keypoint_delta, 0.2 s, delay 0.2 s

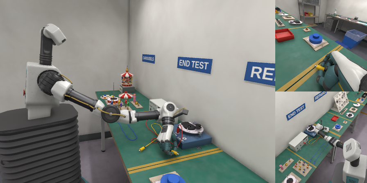R 182 468 655, 35 89 -29, -66 1 -75, 2, tips 17 34 106, 18 59 107, 7 43 67, -10 41 60, -21 40 55. Base. Camera 1281, 1 25 97, 100 -3 0

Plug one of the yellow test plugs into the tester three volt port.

R498453503504500512514500516t500502499i500497499m500501499r500501498l500501499 B500500500
